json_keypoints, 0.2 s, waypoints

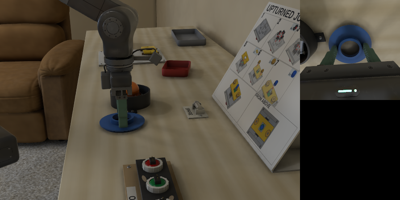R 312 -451 22, 0 0 -100, -57 -82 0, 68. Camera -221 -1161 394, 62 70 -35, 74 -67 -3
{"arm": {"points": [311.9, -451.5, 141.6, 336.6, -415.4, 21.6, 286.9, -487.4, 21.6]}}

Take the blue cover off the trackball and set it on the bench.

{"arm": {"points": [312.3, -451.4, 143.6, 336.6, -415.4, 23.5, 286.9, -487.4, 23.7]}}
